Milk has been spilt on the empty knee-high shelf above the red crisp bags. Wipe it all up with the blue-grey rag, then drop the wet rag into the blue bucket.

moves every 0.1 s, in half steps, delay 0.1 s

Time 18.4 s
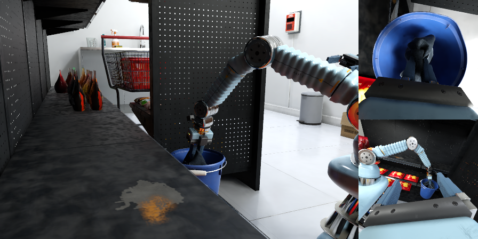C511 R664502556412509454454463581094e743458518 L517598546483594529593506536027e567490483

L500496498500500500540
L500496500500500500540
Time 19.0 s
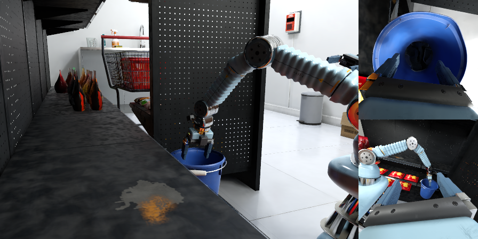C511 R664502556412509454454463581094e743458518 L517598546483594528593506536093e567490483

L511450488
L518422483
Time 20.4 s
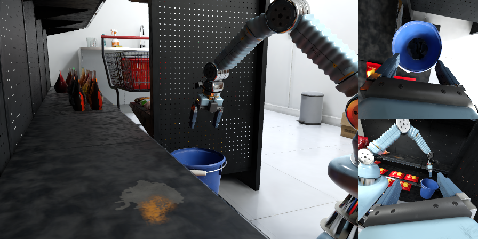C511 R664502556412509454454463581094e743458519 L525563538483594528593506536093e579465468

hold
hold
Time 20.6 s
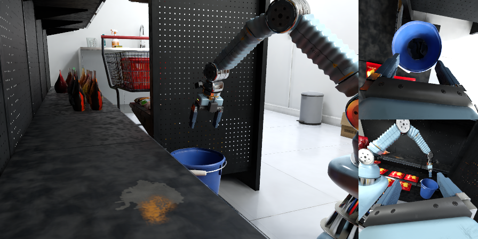C511 R664502556412509454454463581094e743458519 L525563538483594528593506536093e579465468

hold
hold
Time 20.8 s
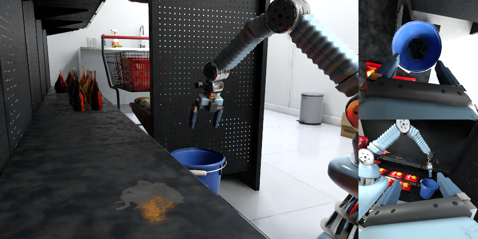C511 R664502556412509454454463581094e743458519 L525563538483594528593506536093e579465468

hold
hold
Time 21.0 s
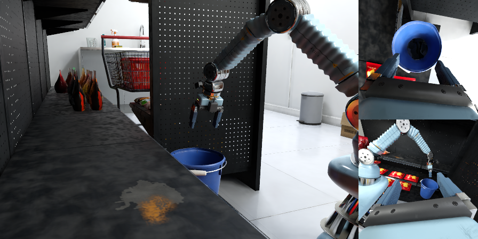C511 R664502556412509454454463581094e743458519 L525563538483594528593506536093e579465468

hold
hold
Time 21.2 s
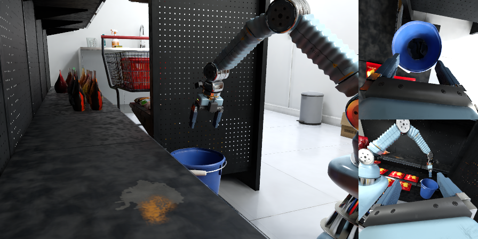C511 R664502556412509454454463581094e743458519 L525563538483594528593506536093e579465468

hold
hold
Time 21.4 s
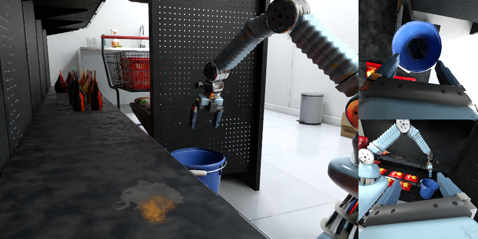C511 R664502556412509454454463581094e743458519 L525563538483594528593506536093e579465468

done
